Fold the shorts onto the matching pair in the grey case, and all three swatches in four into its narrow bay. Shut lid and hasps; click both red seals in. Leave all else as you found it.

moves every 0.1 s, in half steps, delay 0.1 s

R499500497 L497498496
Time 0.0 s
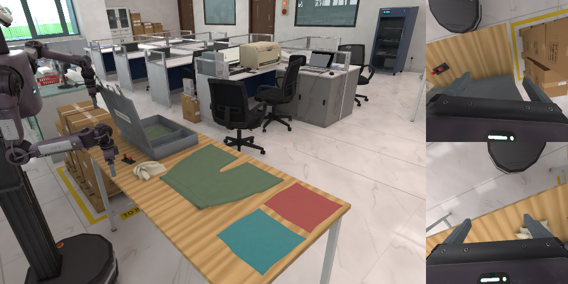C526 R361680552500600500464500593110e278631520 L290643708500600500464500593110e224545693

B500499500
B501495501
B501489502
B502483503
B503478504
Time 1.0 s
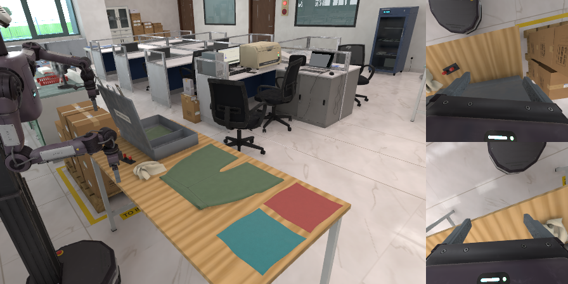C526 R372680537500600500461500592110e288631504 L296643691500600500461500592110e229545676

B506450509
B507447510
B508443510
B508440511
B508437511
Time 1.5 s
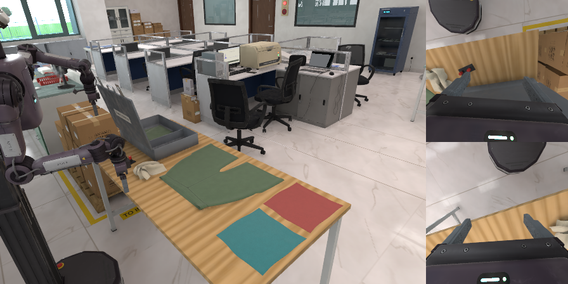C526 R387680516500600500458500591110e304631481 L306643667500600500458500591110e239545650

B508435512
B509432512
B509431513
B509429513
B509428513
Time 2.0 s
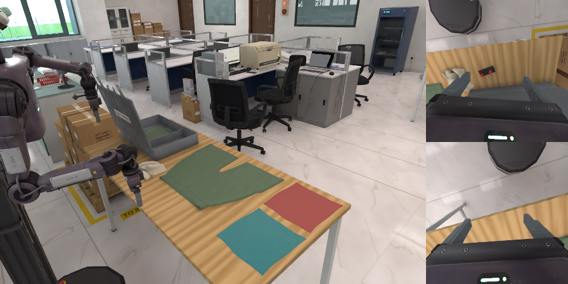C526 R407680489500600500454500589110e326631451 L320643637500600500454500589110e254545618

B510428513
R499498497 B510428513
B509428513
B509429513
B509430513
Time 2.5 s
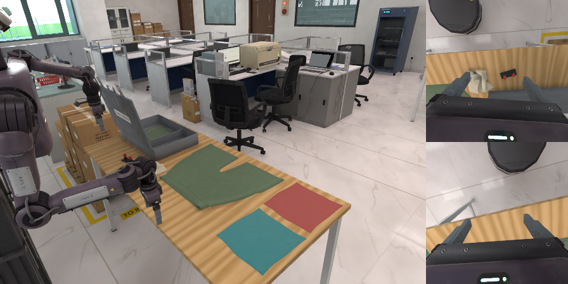C526 R431680462500600500449500586110e352631420 L336643605500600500449500586110e271545582

B509431512
B509433512
B509435512
B508438511
B507441511
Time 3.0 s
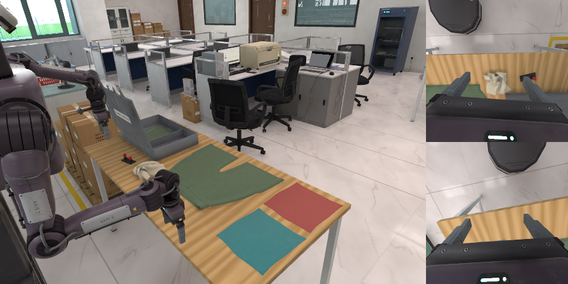C526 R454680438500600500445500584110e377631392 L352643576500600500445500584110e288545550

B507444510
B507448510
B506452509
B505456508
B505461507
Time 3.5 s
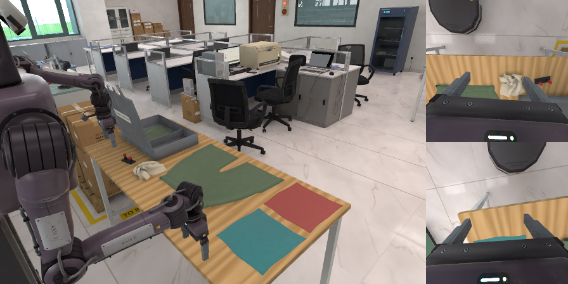C526 R473680420500600500442500582110e399631370 L366643554500600500442500582110e304545525

B505466506
B504470505
B503475504
B502480504
B502486503
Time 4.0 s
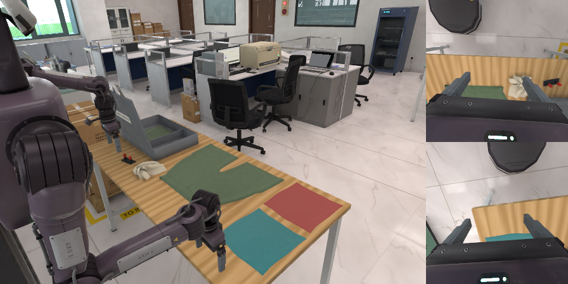C526 R484680409500600500440500580110e412631357 L375643541500600500440500580110e314545510

B501491502
hold
hold
hold
hold
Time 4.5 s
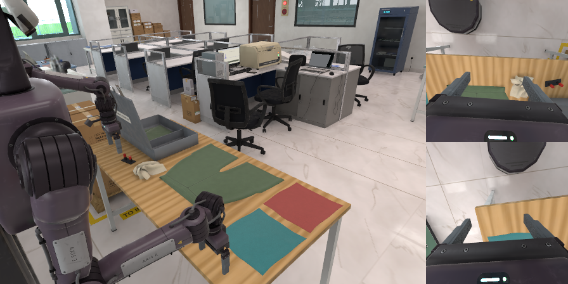C526 R486680408500600500440500580110e415631354 L376643539500600500440500580110e316545506

hold
hold
hold
hold
hold
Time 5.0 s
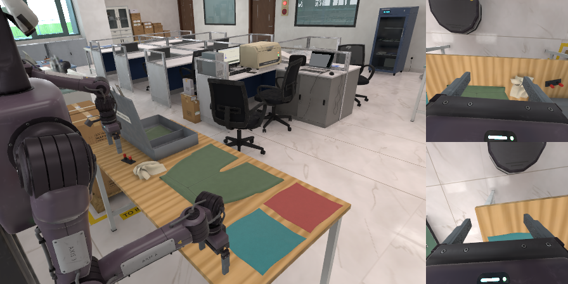C526 R486680408500600500440500580110e415631354 L376643539500600500440500580110e316545506

hold
B500495500
B500485500
B500473500
B501463500
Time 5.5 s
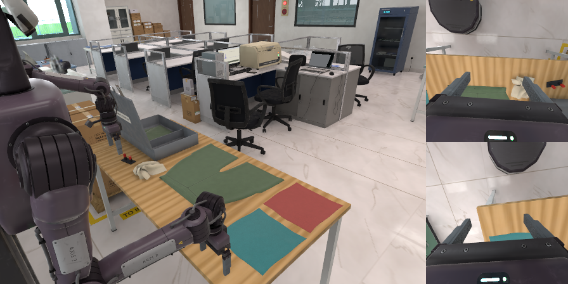C526 R488680405500600499440501580110e417631352 L378643537500600499440501580110e317545504

B501454500
B501446501
B501440501
B501438500
B501437500
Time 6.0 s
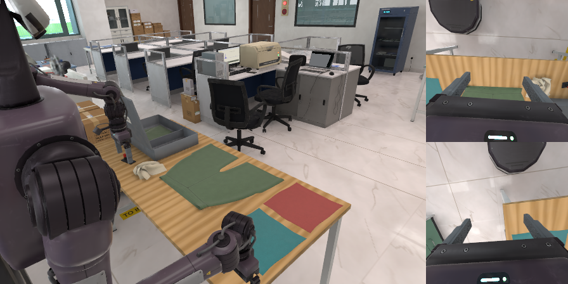C526 R507680382500600500440500580110e433631332 L396643513500600500440500580110e333545483

B501437501
B501440501
B501445500
B500452500
B500460500
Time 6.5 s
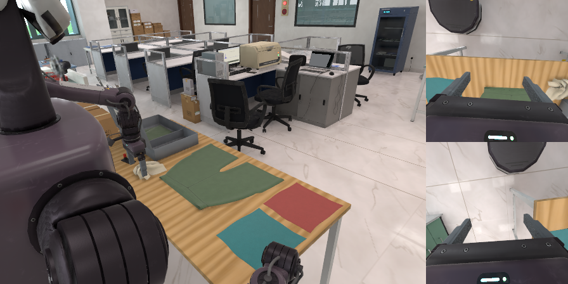C526 R527680356500600500440500580110e454631305 L416642487500600500440500580110e354545457

B501470500
B501481500
B500492501
B500497503
B500495509
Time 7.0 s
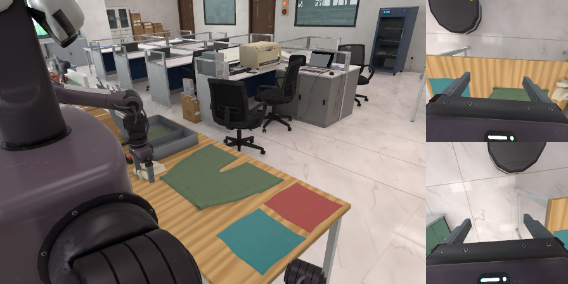C526 R534680346500600500440500580110e463631293 L423642477500600500440500580110e363545445

B500489516
B500483523
B500478529
B500473535
B500469541
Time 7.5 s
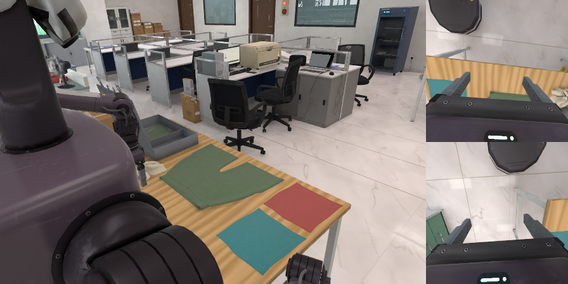C526 R537680349500600500433500575110e469631291 L416643471500600500433500575110e359545435

B500465547
B501462552
B501458557
B502454562
B502451567
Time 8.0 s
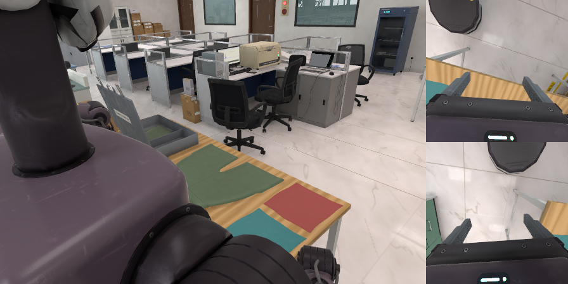C526 R544680356500600500420500560110e488631285 L401643451500600500420501560110e353545406

B502448571
B502446573
B503444576
B503442579
B503441581
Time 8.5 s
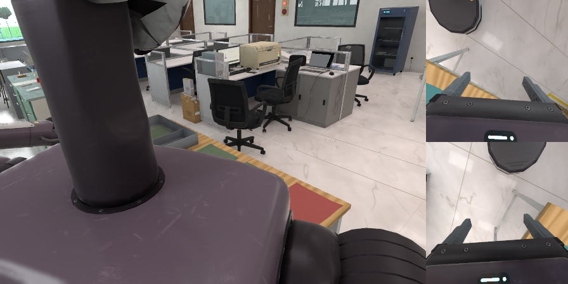C526 R552680366500600500406500535110e518631283 L389643418500600500406500535110e355545363

B503440582
B503439583
B503439583
B503440582
B503441581
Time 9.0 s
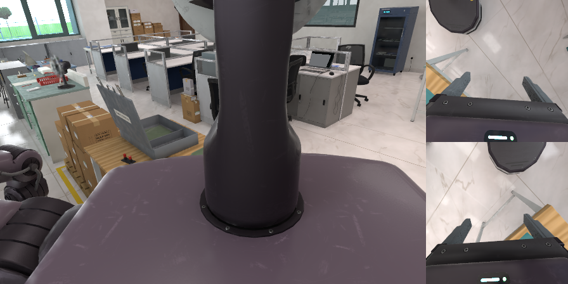C526 R558680381500600500400500504110e551631291 L386643378500600500400500504110e371546315

B503441580
B503442578
B503445575
B503447572
B502450569
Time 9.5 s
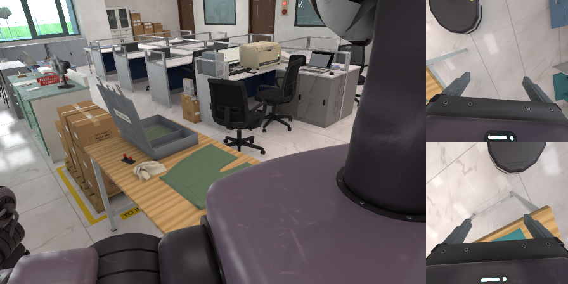C526 R558680396500600500403500474110e579631308 L395643342500600500403500474110e400546277

B501453565
B501456560
B501459555
B501463550
B501468544
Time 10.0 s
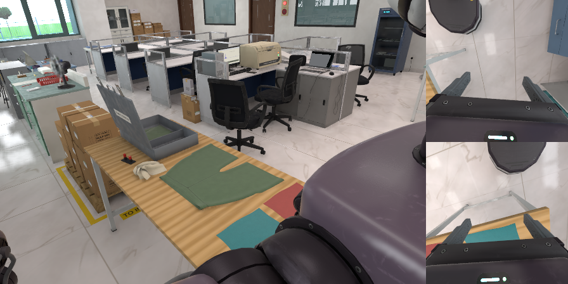C526 R556680407500600500412500452110e597631327 L410643316500600500412500452110e431545254

B501472539
B500476532
B500481526
B500486519
B500491513
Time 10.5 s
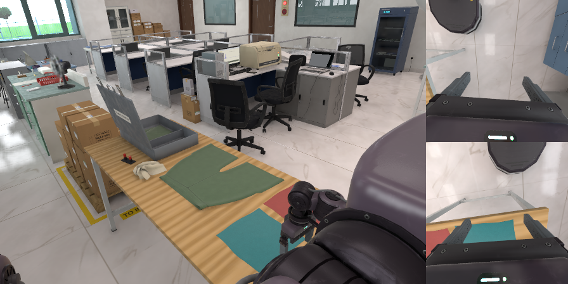C526 R553680413500600500419500441110e605631340 L420643305500600500419500441110e450545244

B499496506
B500497501
B500494500
B500489500
B500483500
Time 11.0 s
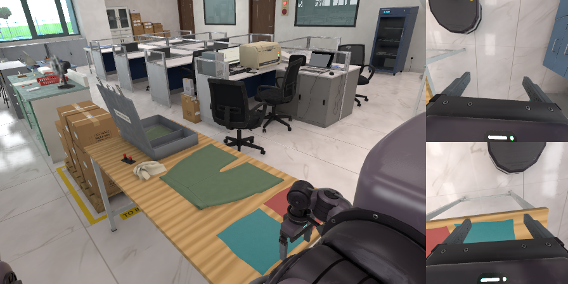C526 R553680414501600500420501440110e607631343 L422643303501600500420501440110e455545243

B500476499
B499471499
B499467500
B500462500
B500457499
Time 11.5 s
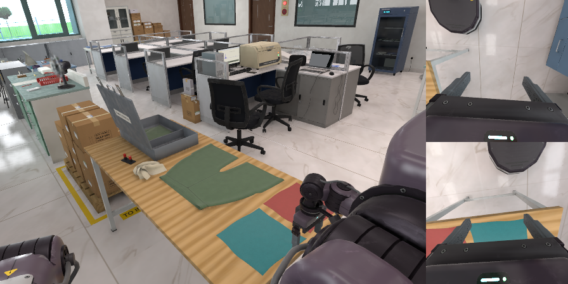C526 R566680423500600500420500440110e618631350 L435642313500600500420500440110e465545251

B499453499
B499450499
B499446499
B499442499
B499439499
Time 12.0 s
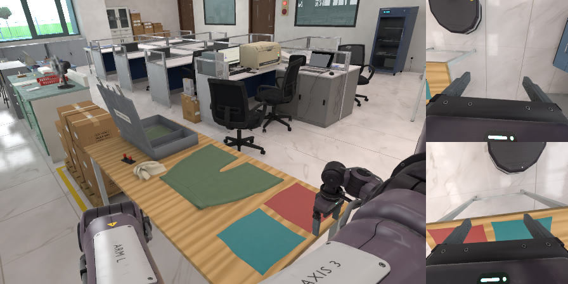C526 R589680439500600500420500440110e639631366 L457643330500600500420500440110e487545268

B500436499
B500434499
B499432499
B499430499
B499429499
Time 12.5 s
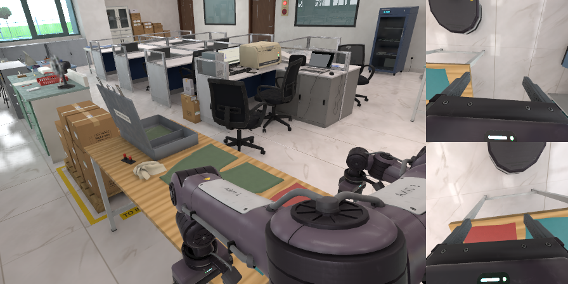C526 R619680461500600500419500441110e668631387 L486643352500600500419500441110e516545289

B499428499
B499428499
B499428499
B499429499
B499430499
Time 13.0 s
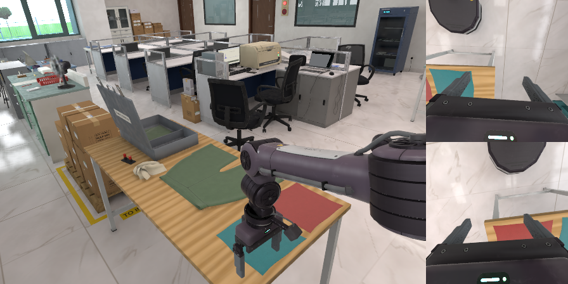C526 R652680484500600500419500441110e701631410 L519643376500600500419500441110e548545313

B499432499
B499433499
B499435499
B499438499
B499441499
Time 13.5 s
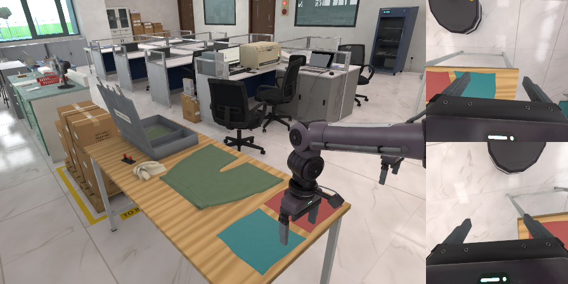C526 R683680506500600500419500441110e732631432 L550643398500600500419500441110e578545335

B500444499
B500448499
B499452499
B499456499
B500461500
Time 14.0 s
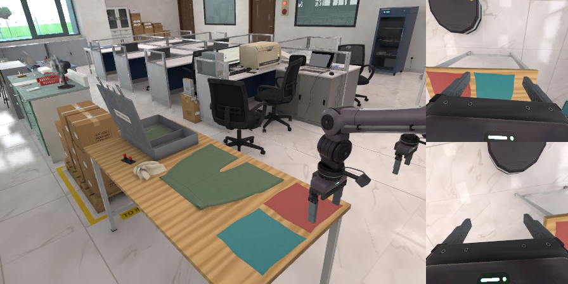C526 R707680523500600500419500442110e757631449 L573643415500600500419500442110e603545353

B500466500
B499470499
B499475499
B500481500
B500487500
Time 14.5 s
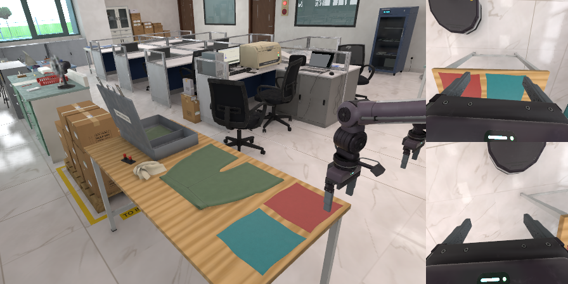C526 R721680533500600500419500442110e772631459 L588642425500600500419500442110e618545363

B500492500
hold
B503497502
B506493506
B511486511
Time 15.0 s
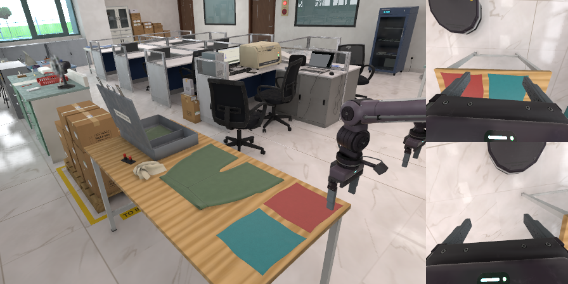C526 R723680534500600500419500442110e775631462 L589643426500600500419500441110e621545366

B515481514
B519476517
B522472521
B526467525
B530464528
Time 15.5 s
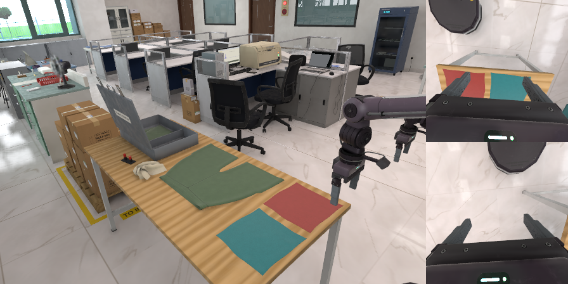C526 R720680549500600500423500436110e776631478 L594643433500600500423500436110e628546373

B533460531
B536457533
B539454536
B541451538
B542449540
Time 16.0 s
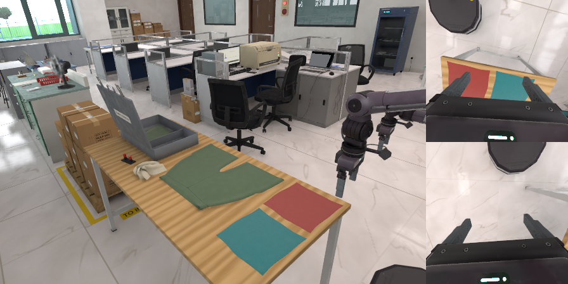C526 R711680575500600500432500427110e776631511 L601643444500600500432500427110e642546388

B544448540
B545447541
B546446542
B546446543
B546446543
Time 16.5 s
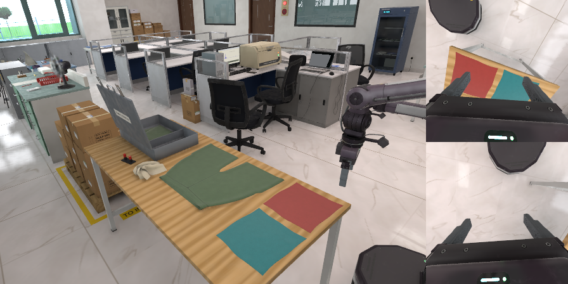C526 R695680607500600500444500417110e770631553 L608643459500600500444500417110e657545411

B545446542
B544447541
B543449539
B541451538
B539454536
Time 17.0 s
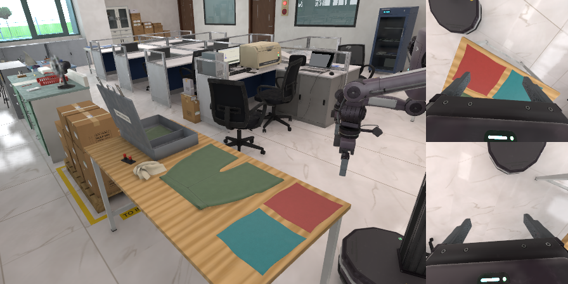C526 R675680635500600500458500409110e757631594 L612643476500600500458500409110e668545436

B536457534
B533460531
B530464528
B526468524
B522472521
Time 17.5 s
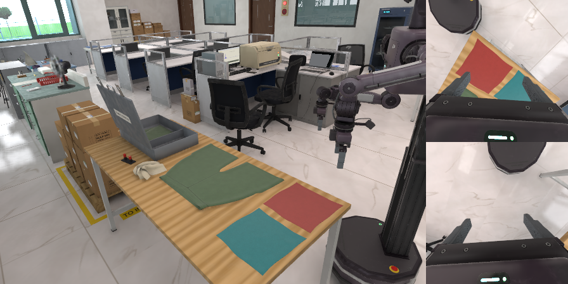C526 R656680654500600500469500405110e742631624 L613643488500600500469500405110e674545456

B519476518
B515481515
B511487510
B506492506
hold
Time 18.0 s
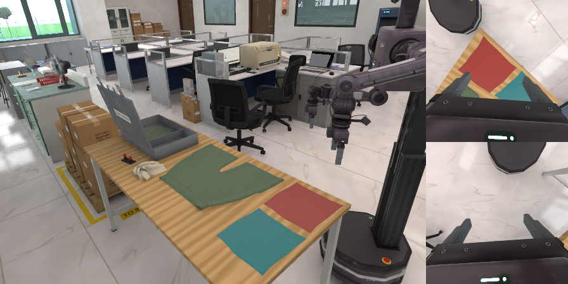C526 R647680662500600500475500403110e734631639 L613643494500600500475500403110e676545467

hold
hold
hold
hold
hold
